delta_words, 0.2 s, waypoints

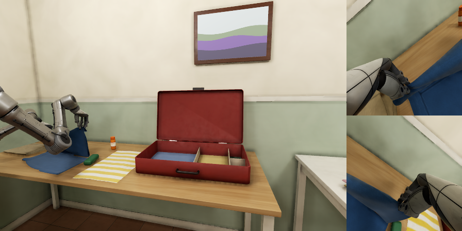R -694 268 1365, -1 100 0, 29 0 96, 0, tips 16 37 134, 25 52 135, 6 54 136, -11 51 132. L -1040 370 1489, 0 100 0, -30 0 -96, 0, tips 17 -41 135, 25 -55 136, 6 -56 136, -11 -51 131. Base. Camera 509, 0 14 99, 100 2 0

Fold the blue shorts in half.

R left 15 down 16 near 42 tipaway 0t505539482i494479489m499487493r500501500 L left 7 down 6 near 21 ccw 2t505461480i494524488m500512493r500500501 B500500500
